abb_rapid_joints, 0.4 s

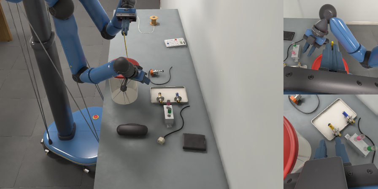R joints 36 2 125 43 -109 -72, 458 -311 190, 50 43 -75, 79 -59 19, 23. L joints -37 31 123 52 -108 152, 360 -206 416, -14 -83 -54, -98 20 -6, 3. Torso joints 693. Base. Camera 403 -1454 1096, 2 75 -66, 100 -4 0
T_ROB_R: MoveAbsJ [35.7,2.3,124.8,42.8,-109.0,-72.1], vmax, fine, tool0;
T_ROB_R: g_MoveTo 23.2;
T_ROB_L: MoveAbsJ [-37.1,31.1,123.3,51.9,-108.3,152.3], vmax, fine, tool0;
T_ROB_L: g_MoveTo 2.9;
Set_torso [692.6];
Set_base [0.0,0.0,0.0];

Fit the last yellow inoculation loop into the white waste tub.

T_ROB_L: MoveAbsJ [-38.9,29.4,123.5,52.8,-107.4,154.8], vmax, fine, tool0;
T_ROB_L: g_MoveTo 0.0;
Set_base [0.0,0.1,0.0];
